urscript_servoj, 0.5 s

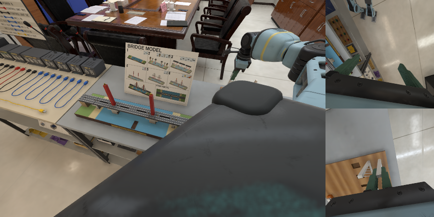R joints 90 82 -87 53 97 -77 117, 354 -755 927, 0 0 -100, 54 -84 0, 11. L joints 127 65 -81 121 -68 109 -119, 358 303 1181, 0 0 -100, 0 100 0, 110. Torso joints 478. Base. Head -38 51. Camera 124 -47 1393, 50 -39 -78, -61 -79 0
servoj([1.5638, 1.4310, -1.5164, 0.9172, 1.6865, -1.3522, 2.0432]) # right
rq_move(229) # right
servoj([2.2127, 1.1286, -1.4094, 2.1098, -1.1819, 1.8954, -2.0817]) # left
rq_move(0) # left
set_torso([0.478])
set_base([0.000, 0.000, 0.0000])
set_head([-0.6614, 0.8911])

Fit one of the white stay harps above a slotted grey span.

servoj([1.7272, 1.5037, -1.3681, 1.1187, 1.5336, -1.6258, 2.0727]) # right
rq_move(254) # right
set_base([0.000, 0.000, -0.0002])
